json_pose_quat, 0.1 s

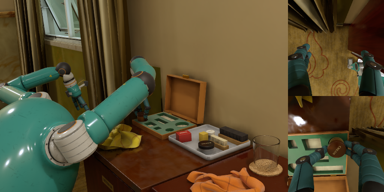R 536 133 51, 0 0 -100, -2 100 0, 38, tips 0 -28 145, 12 28 146, -12 27 146. L 358 422 42, 33 0 -94, 1 -100 0, 126, tips 0 75 145, 12 -74 147, -12 -74 147. Base. Camera -139 -1131 520, 46 85 -26, 87 -50 -7
{"right": {"position": [0.536, 0.133, 0.051], "rotation": [0.002, -0.012, 1.000, -0.001], "gripper": 0.038, "thumb": [0.000, -0.028, 0.145], "index": [0.012, 0.028, 0.146], "middle": [-0.012, 0.027, 0.146]}, "left": {"position": [0.358, 0.422, 0.042], "rotation": [0.001, -0.985, -0.005, -0.170], "gripper": 0.126, "thumb": [0.000, 0.075, 0.145], "index": [0.012, -0.074, 0.147], "middle": [-0.012, -0.074, 0.147]}, "base": [0.000, 0.000, 0.000]}

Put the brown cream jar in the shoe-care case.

{"right": {"position": [0.536, 0.132, 0.047], "gripper": 0.023, "thumb": [0.000, -0.014, 0.141], "index": [0.012, 0.018, 0.143], "middle": [-0.012, 0.018, 0.143]}, "left": {"position": [0.358, 0.421, 0.042]}, "base": [0.000, 0.000, -0.001]}
